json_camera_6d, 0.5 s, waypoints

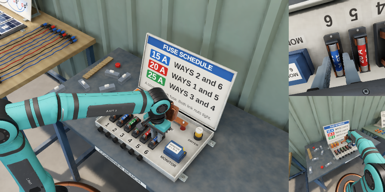R 53 179 1238, 1 71 70, -76 -45 47, 24. Camera 1032, -1 -71 -70
{"arm": {"position": [0.053, 0.179, 1.238], "rotation": [-0.650, 0.538, -0.536, -0.760, -0.447, 0.473], "gripper": 0.024}}

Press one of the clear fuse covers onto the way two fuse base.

{"arm": {"position": [0.045, 0.154, 1.226], "rotation": [-0.651, 0.537, -0.537, -0.759, -0.451, 0.469], "gripper": 0.024}}
